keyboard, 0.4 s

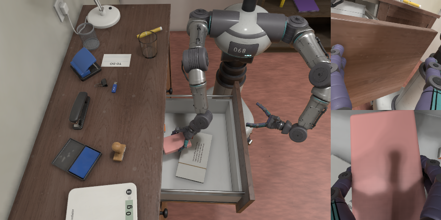R 4 966 445, -59 79 -18, -30 0 95, 64, tips 0 -37 97, 8 38 97, -8 38 97. L 312 876 517, -85 7 52, 50 -20 84, 83, tips 0 50 96, 8 -49 97, -8 -49 97. Camera 1054, -4 85 53, 100 5 0

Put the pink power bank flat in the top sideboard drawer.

R> a43 f53 w20 e12 x15 thumb 0 -3 1 index 0 3 1 middle 0 4 1
